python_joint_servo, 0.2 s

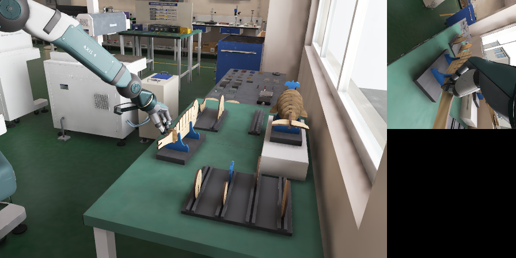R joints -89 44 89 3 -36, 81 687 104, 36 21 -91, -45 89 2, 0, tips 15 38 124, 16 54 126, 6 45 65. Torso joints 649. Base. Camera 831 78 541, -66 64 -40, 69 72 3
arm.servo_j([-1.551, 0.769, 1.545, 0.049, -0.628])
arm.gripper.move(0.000)
arm.move_thumb(0.015, 0.038, 0.124)
arm.move_index(0.016, 0.054, 0.126)
arm.move_middle(0.006, 0.045, 0.065)
torso.move(0.649)
base.move(0.000, 0.000, 0.000)

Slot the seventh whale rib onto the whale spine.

arm.servo_j([-1.550, 0.770, 1.545, 0.050, -0.628])
arm.move_thumb(0.015, 0.037, 0.124)
arm.move_index(0.016, 0.055, 0.126)
